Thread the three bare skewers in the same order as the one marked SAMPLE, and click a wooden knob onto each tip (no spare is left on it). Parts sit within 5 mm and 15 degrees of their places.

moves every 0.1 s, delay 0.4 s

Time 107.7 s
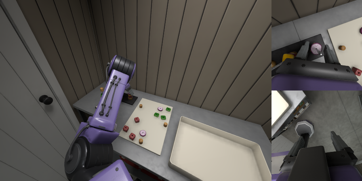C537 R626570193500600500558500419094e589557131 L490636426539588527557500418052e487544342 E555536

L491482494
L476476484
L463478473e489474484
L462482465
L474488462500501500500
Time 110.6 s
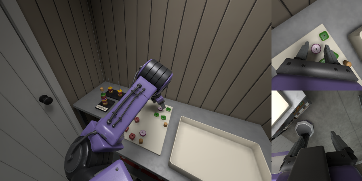C537 R626570193500600500558500419094e588557131 L551643396544588516533500406052e515542323 E555536

L498523500500500500497e504514508
L499519500
L500513500500500500497
hold
L500503499500500500497
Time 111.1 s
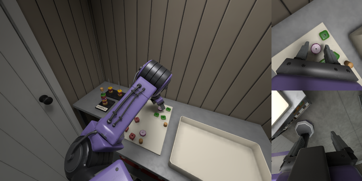C537 R626570193500600500558500419094e588557131 L550647395544588516533500406051e516544324 E555536

L500501500
L500501500500500500497
hold
L500500500500500500497
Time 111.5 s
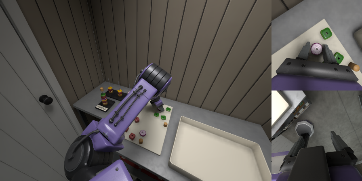C537 R626570193500600500558500419094e588557131 L550651395544588516533500406043e516546325 E555536

hold
L500500500500500500497
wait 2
L500489500500500500497
L499477501
L492459505
L481447509500499500500e488473487
L465442517500497500500e482472492
